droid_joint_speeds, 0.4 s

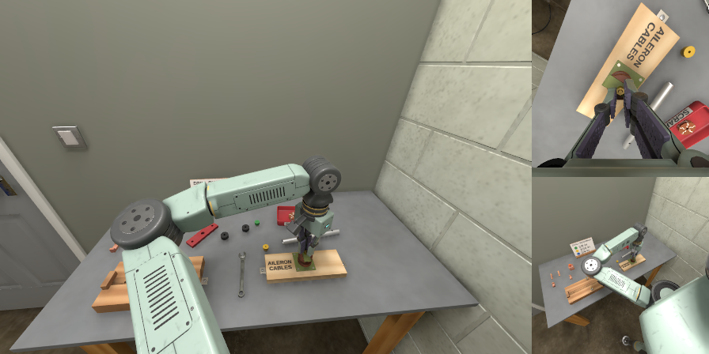R joints -43 98 76 119 76 98 153, 616 -120 87, 0 0 -100, 78 63 0, 10. Torso joints 598. Base. Camera 246 0 547, 86 0 -51, 0 -100 0

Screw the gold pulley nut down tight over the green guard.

[0.01, -0.03, -0.01, 0.00, 0.02, 0.02, 0.29, 1.00, 0.000, 0.000, 0.000, 0.000]
